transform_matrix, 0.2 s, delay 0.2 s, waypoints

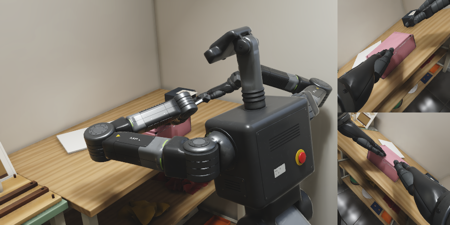R 414 -202 109, 7 22 -97, 87 46 17, 30, tips 55 104 74, 27 144 97, 4 153 102, -18 145 97, -40 123 85. L 425 -25 67, 9 -19 -98, -98 15 -12, 30, tips 55 -104 74, 27 -144 97, 4 -153 102, -18 -144 97, -40 -122 86. Base. Camera -603 853 701, 72 -59 -37, -65 -75 -8
right matrix: -0.486 0.871 0.070 0.414 0.859 0.462 0.220 -0.202 0.160 0.167 -0.973 0.109; gripper: 0.030; thumb: 0.055 0.104 0.074; index: 0.027 0.144 0.097; middle: 0.004 0.153 0.102; ring: -0.018 0.145 0.097; little: -0.040 0.123 0.085
left matrix: -0.172 -0.981 0.087 0.425 -0.970 0.153 -0.187 -0.025 0.170 -0.117 -0.978 0.067; gripper: 0.030; thumb: 0.055 -0.104 0.074; index: 0.027 -0.144 0.097; middle: 0.004 -0.153 0.102; ring: -0.018 -0.144 0.097; little: -0.040 -0.122 0.086
base: 0.000 0.000 0.000

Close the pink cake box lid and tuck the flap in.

right matrix: -0.457 0.871 0.177 0.460 0.880 0.415 0.229 -0.227 0.126 0.261 -0.957 0.119; gripper: 0.029; thumb: 0.056 0.104 0.074; index: 0.027 0.143 0.097
left matrix: -0.172 -0.981 0.085 0.424 -0.969 0.153 -0.194 -0.025 0.177 -0.116 -0.977 0.055; gripper: 0.029; middle: 0.004 -0.152 0.104; ring: -0.018 -0.144 0.098; little: -0.040 -0.123 0.085
